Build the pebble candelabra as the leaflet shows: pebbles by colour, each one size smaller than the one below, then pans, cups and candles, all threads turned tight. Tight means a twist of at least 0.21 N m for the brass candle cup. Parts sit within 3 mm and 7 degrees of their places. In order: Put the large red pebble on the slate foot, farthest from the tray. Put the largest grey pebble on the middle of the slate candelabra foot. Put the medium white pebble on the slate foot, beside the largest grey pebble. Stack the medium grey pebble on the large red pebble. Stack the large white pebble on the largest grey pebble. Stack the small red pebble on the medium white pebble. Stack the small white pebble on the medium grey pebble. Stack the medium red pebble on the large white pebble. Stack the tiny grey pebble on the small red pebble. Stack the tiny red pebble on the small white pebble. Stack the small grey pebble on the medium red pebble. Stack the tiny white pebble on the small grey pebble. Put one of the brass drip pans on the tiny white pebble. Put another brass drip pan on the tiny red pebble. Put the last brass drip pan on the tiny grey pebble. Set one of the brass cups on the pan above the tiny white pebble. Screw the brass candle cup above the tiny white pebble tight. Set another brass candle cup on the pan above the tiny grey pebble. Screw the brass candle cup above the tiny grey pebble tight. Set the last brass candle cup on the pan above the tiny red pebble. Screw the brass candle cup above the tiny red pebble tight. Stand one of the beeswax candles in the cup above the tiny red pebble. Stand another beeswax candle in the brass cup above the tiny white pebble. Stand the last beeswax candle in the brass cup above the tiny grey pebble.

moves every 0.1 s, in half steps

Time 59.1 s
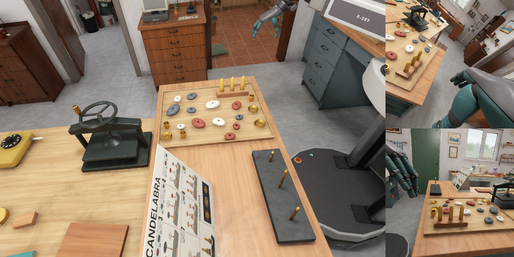C546 R580623524500600500401500515093t515490622i521603619m504605623r487605619l472601598e621575503

R498500500
hold
Ri501500500r500493502l500498501
Ri502500500m501500500r500464501l501481507
Rm502500500r501442485l504457503
Rm502500500r503440464l509440482
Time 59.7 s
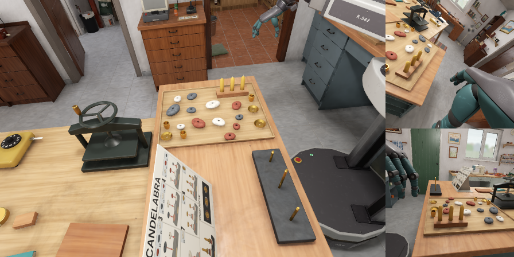C546 R580623524500600500401500515093t515490622i523603619m505605623r487569620l473580605e621575503

Ri501500500r504463462l509453467
Rr503485473
Rl502495488
Rr500499495l501499498
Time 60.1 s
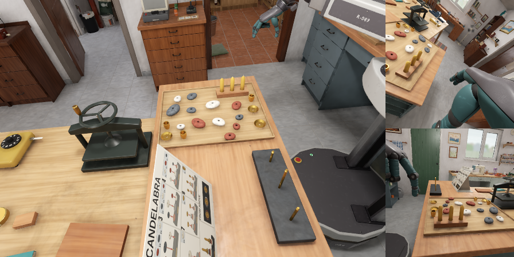C546 R580623524500600500401500515093t515490622i524603619m506605623r491532581l481534574e621575503

R498502500l501499498
Rr500500498e500500500
Rl501499497e500496500
Rl501500498
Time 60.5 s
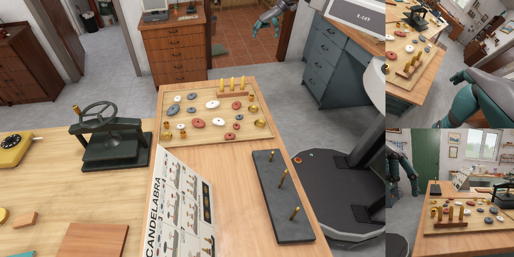C546 R580623524500600500401500515093t515490622i524603619m506605623r491532579l481532572e621575503

R498500500e500496500
hold
hold
hold
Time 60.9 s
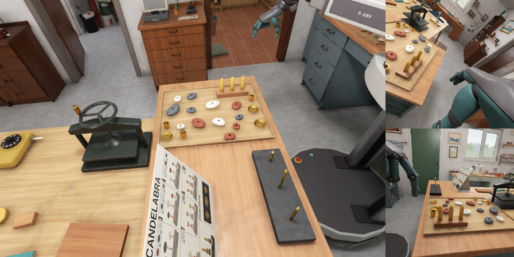C546 R580623524500600500401500515093t515490622i524603619m506605623r491532578l481532570e621575503

hold
hold
B500498500
B501491500
B504479500
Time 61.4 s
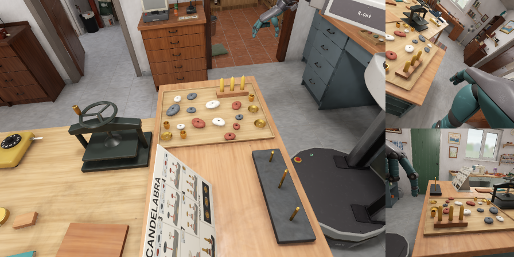C546 R580622525500600500401500515093t515490622i524603619m506605623r491532578l481532570e621574504

B506466500
B507456500
B509447499
B510440499
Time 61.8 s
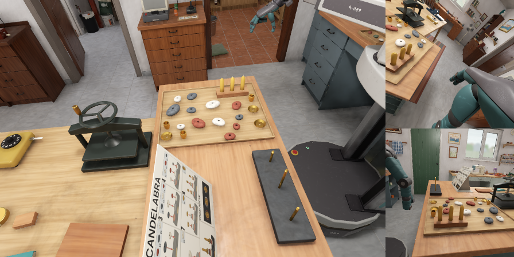C546 R580622544500600500401500515093t515490622i524603619m506605623r491532578l481532570e621575523

B510438500
B510438500
B510441500
B509448500
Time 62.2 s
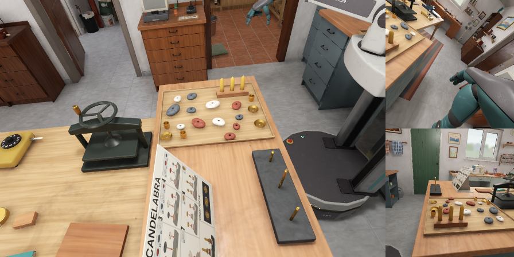C546 R580623570500600500401500515093t515490622i524603619m506605623r491532578l481532570e621574549

B507457500
B505469500
B503482500
hold
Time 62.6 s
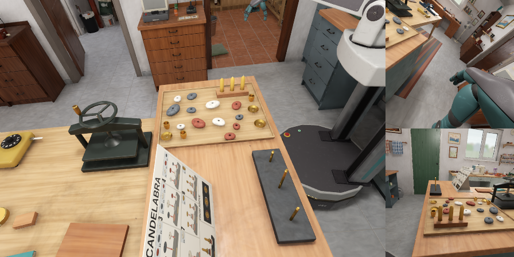C546 R580623585500600500401500515093t515490622i524603619m506605623r491532578l481532570e621574563

hold
hold
hold
hold
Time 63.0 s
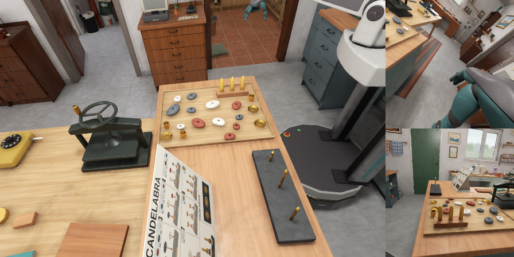C546 R580623584500600500401500515093t515490622i524603619m506605623r491532578l481532570e621574563

hold
hold
R483506481500496500500t500503500i500498501m500497500
R464512460500492500500t500507500i500495502m500493500
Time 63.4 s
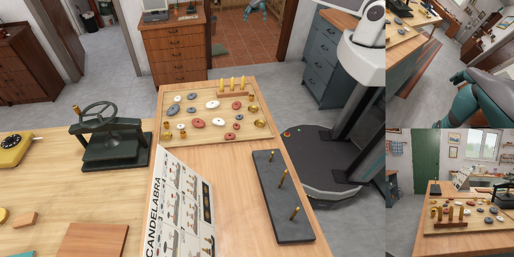C546 R577623582500600500401500514093t515492622i524602620m506603623r491532578l481532570e620575562

R447518441500488500500t500510500i500492502m500491500
R435522427500486500500t500510500i500490503m500490500
R432524421500484500500t500506500i500498500m500499500
R430524419500484500500t500513500i500494501m500492500r500499498l501500499
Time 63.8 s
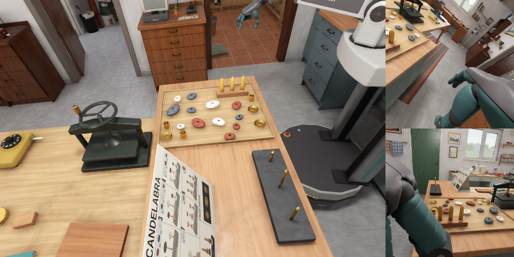C546 R566627568500600500400500505077t515502622i524594622m506594623r491532578l481532570e610578552

R428524417500484500500t499500500i500501500m500499500r500500499l501500500
R428524419498484500500t500501500i500497501m500495500
R430524419498482502500t500501500i500494501
R428524419498482502500t501517499i499486502m500490500r500499497l501499498
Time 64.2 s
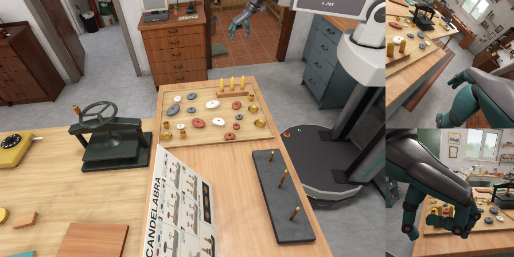C546 R549633549500600500400500491066t515507622i524588623m506589623r491532578l482532570e597582541

R430524419500484502500t500499500i500499500m500499500r500499500l500500501
R430526417500484500500t500496500
R432524417498484500500r500500501
R432524415498482502500
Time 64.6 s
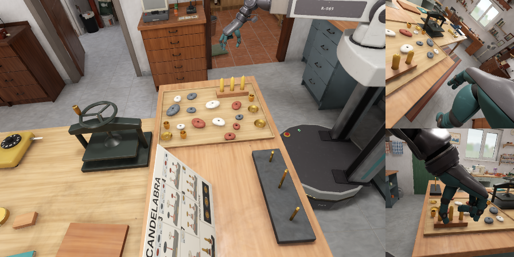C546 R535638531501600500402501479067t515507622i524589623m506589623r492531578l482532571e584586530

R434524413498482502500
R436524413498484502500
R436524413500484502500
R438526411500482502500
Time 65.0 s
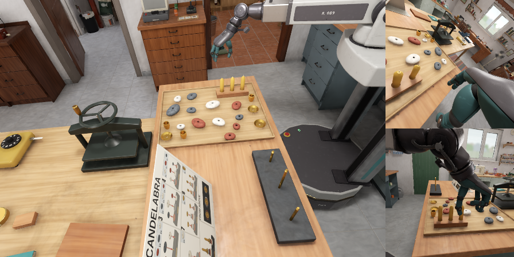C546 R522643512500600501406501466067t515507622i524589623m506589623r492531578l482532571e571591517

R440526411498482500500
R442526411498482500500
R444526409498482502500
R444526409498482502500
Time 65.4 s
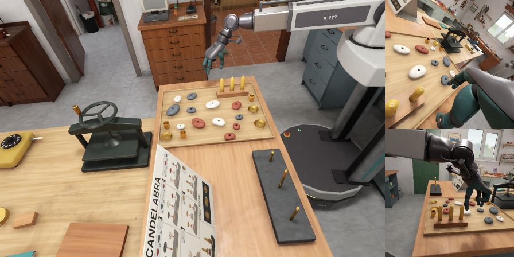C546 R510649492500600500411500454067t515507622i524589623m506589623r492531578l482532571e558596505

R446526407498482500500
R448526408500482500500
R450526406500482502500
R452526408498484502500
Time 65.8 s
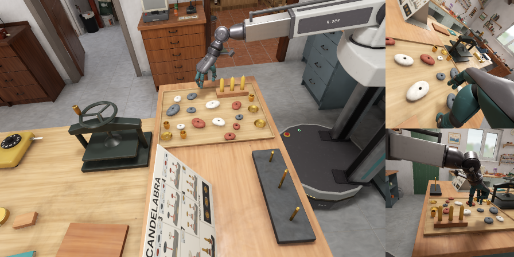C546 R499655472500600501418501443067t515507622i524589623m506589623r492531578l482532571e545600490

R452526406498482500500
R452526406498482500500
R452526404498482502500
R454524406498482502500
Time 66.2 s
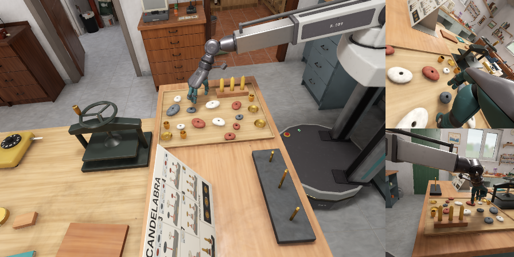C546 R489660451501600500426501432067t515507622i524589623m506589623r492531578l482532571e533606475

R454524410500484502500
R458524418500484502500
R467518434498488500500
R476512455498492500500
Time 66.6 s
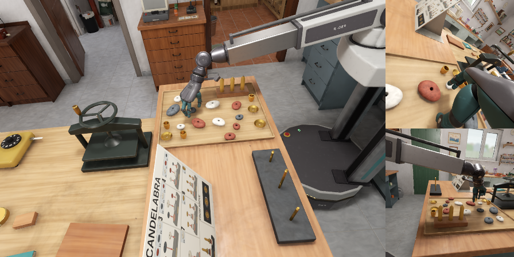C546 R481665435501600500434501425067t515507622i524589623m506589623r492531578l482532571e522610462

R485506473498494502500
R493502488
R498500496
R500500500500500500500
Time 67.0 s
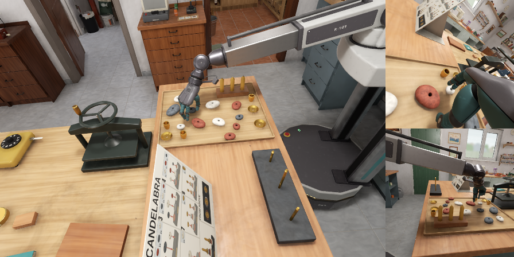C546 R480666432500600500435500424067t515507622i524589623m506589623r492531578l482532571e519611459

hold
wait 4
R500498504
R500498506
hold
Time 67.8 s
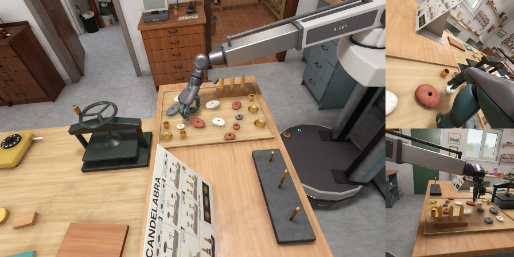C546 R480666432500600500435500424067t515507622i524589623m506589623r492531578l482532571e519611459

hold
hold
R519508485
R535520470
R533534473
